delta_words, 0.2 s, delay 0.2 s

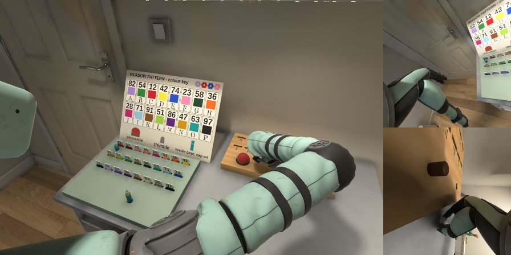R 295 623 460, 6 77 -64, 100 0 9, 6, tips 13 25 104, 14 51 105, 5 37 56. L -454 295 443, -1 100 0, 36 0 -93, 81, tips 13 10 103, 18 -89 104, 3 -90 105. Base. Camera 639, -3 59 81, 100 5 0

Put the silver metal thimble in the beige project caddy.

R up 24 close 6t501505499i500496499m500500500 L right 0
